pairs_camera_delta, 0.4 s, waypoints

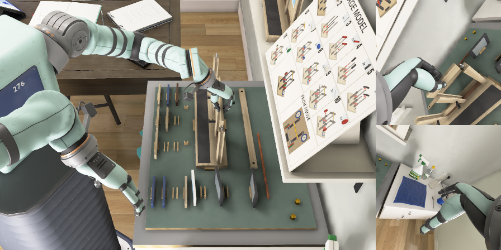R -130 132 748, 0 65 76, 85 40 -34, 81, tips 13 -10 103, 18 89 104, 3 90 105. L 102 -50 1212, 1 59 81, -100 -5 5, 3, tips 13 -32 104, 17 -48 105, 3 -47 105. Base. Camera 1106, 0 -65 -76

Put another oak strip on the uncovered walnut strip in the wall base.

R: position x=+0 y=+0 z=+0 rotation rx=+0.1 ry=-0.1 rz=+0.1 | L: position x=-1 y=+11 z=+9 rotation rx=+0.0 ry=+0.2 rz=+0.2 grip=-3 thumb thumb_x=+1 thumb_y=-14 thumb_z=-5 index index_x=+0 index_y=+8 index_z=-3 middle middle_x=+1 middle_y=+4 middle_z=-2 | base forward=+0 left=+0 turn_left=+0.0
